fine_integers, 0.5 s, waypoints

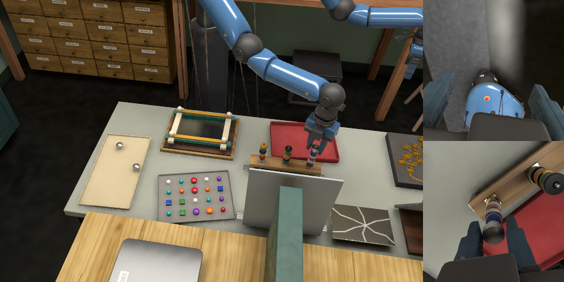R 663 -80 154, 0 0 -100, -92 -39 0, 31. L 547 528 170, 0 0 -100, 57 -82 0, 94. Base. Camera 1187 -816 1078, -58 36 -73, 53 85 0
66345,-8017,15383,26163,-17353,-18,3061,54658,52770,16970,29953,9457,23,9400,0,0,0

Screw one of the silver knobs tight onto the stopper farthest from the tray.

66330,-8027,15365,31399,-1050,-29,3061,54652,52779,16963,29959,9460,35,9400,2,14,2
